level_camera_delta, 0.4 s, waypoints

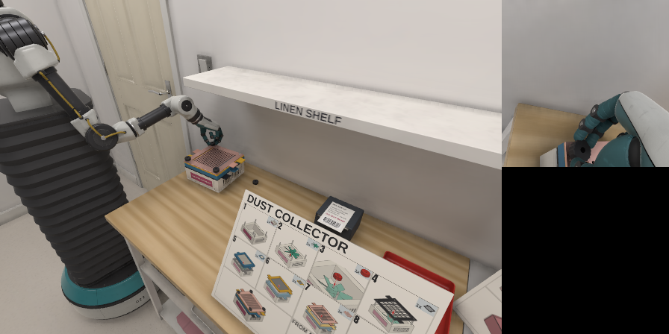R -184 532 1011, -1 100 0, 91 0 42, 16, tips 14 33 123, 24 64 125, 7 65 125, -9 40 61, -21 40 55. Base. Camera 647, -1 55 83, 100 1 0

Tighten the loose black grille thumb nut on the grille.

R500499502499596500485t503520493i498489496m500488495r500501496l501501497 B500500500
